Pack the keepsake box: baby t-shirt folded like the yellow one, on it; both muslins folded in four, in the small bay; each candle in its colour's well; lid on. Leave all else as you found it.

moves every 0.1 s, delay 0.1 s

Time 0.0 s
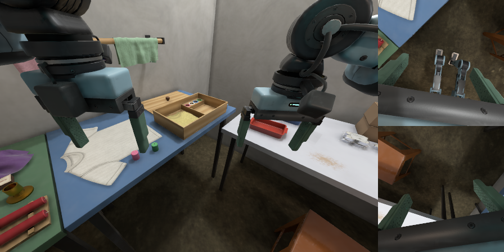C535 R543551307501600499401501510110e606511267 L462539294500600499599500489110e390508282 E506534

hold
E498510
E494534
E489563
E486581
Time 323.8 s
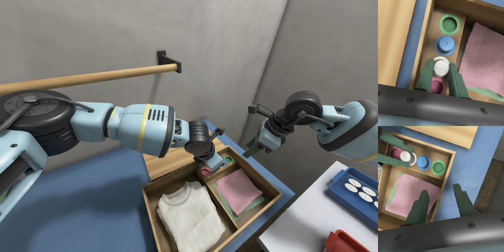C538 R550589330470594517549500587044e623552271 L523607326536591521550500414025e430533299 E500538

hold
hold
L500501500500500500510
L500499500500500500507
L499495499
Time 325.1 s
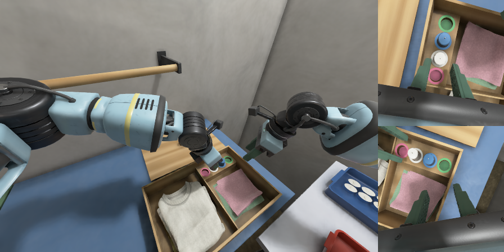C538 R548589326470594516547500588044e624552270 L519598324536591520548500412035e425527298 E500538

R483498470499495498500 L483482481499510502500
R480498467499495498500 L482486478499511502500
R477498467499495498500 L480491476500513502504
R475499467499495499500 L478495474500515503500e477496493
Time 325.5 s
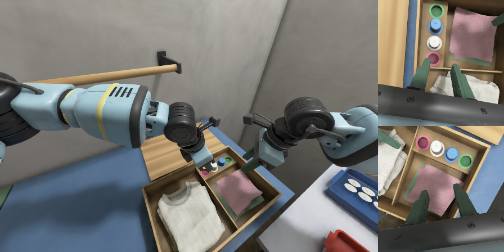C538 R542588313472595513541500591044e624552271 L512590316537592514535500406037e417523296 E500538

R473499467499495499500e489497513 L478496473499517503500e478496493
R472499467499495499500 L477497471499518503500e478497492
R470499466499496499500 L476497470500517502500
R470500466499496498500 L475498469500516502500
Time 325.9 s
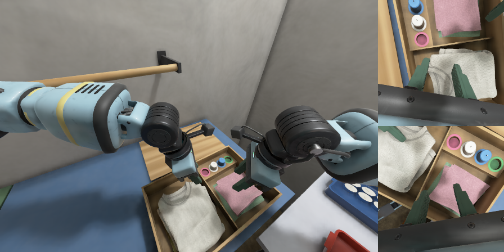C538 R529587297473596510533500594044e616551278 L501588303535594504508501400041e404522291 E500538

R470500468499496498500 L476499470499515503503
R471500470499496499500 L477500471499514503500
R472500472500496500500 L479499472499512502500
R474499474500497499500 L480499474500511502500e485499491
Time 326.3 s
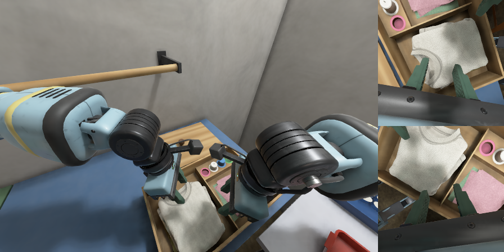C538 R518587285474596508528500596044e607550286 L492587291533594497488501401044e397522288 E500538

R478499478499497499500 L483500477500509502500e487497492
R487500487 L490501487500505501500e492498495
L497501496
L500500500
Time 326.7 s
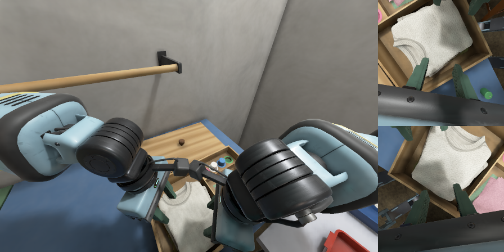C538 R509587276475597506525500597044e596550293 L485587282530595493476500403044e392522285 E500538

hold
hold
hold
B499501503
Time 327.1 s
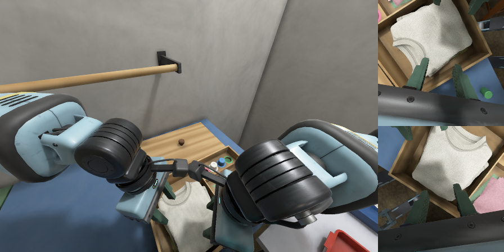C538 R509587276475597506525500597044e596550292 L485587282530595493476500403044e392522285 E500538

R500500500 B498502513
B495505527
B492508540
B490510552
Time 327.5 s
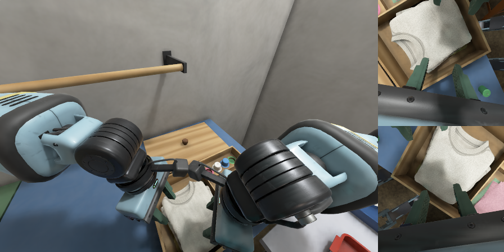C538 R509587276475597506525500597044e595550292 L485587282530595493476500403044e391522285 E500538

B488511562
B487512569
L500500500500501500500 B486513573
B486513575
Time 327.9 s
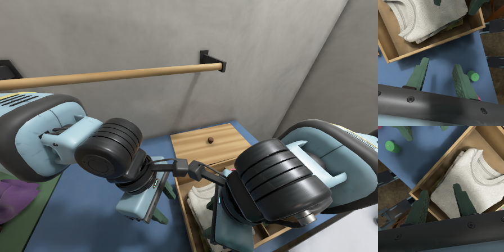C538 R509587276475597506525500597044e592550294 L485587282530595493476500403044e388522281 E500538

B486513574
B486513570
B488512563
B490510554
